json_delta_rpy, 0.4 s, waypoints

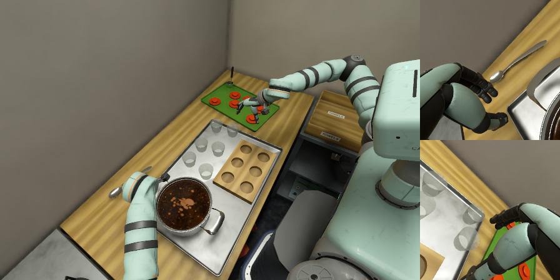R 516 -216 184, 0 0 -100, 100 0 0, 81, tips 13 -10 103, 18 89 104, 3 90 105. L 603 306 139, 0 0 -100, -99 -14 0, 26, tips 12 -20 104, 18 -59 105, 4 -59 105. Base. Camera 218 365 772, 43 -49 -76, -76 -65 -2

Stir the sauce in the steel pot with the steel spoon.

{"right": {"position": {"x": 1.0, "y": 0.1, "z": -1.2}, "rotation": {"roll": 0.0, "pitch": 0.2, "yaw": 0.0}}, "left": {"position": {"x": 24.1, "y": -9.2, "z": -14.6}, "rotation": {"roll": 0.3, "pitch": -2.5, "yaw": -0.5}, "thumb": {"thumb_x": 0.1, "thumb_y": 0.3, "thumb_z": 0.0}, "index": {"index_x": 0.0, "index_y": -0.2, "index_z": 0.0}, "middle": {"middle_x": 0.0, "middle_y": 0.7, "middle_z": -0.8}}}
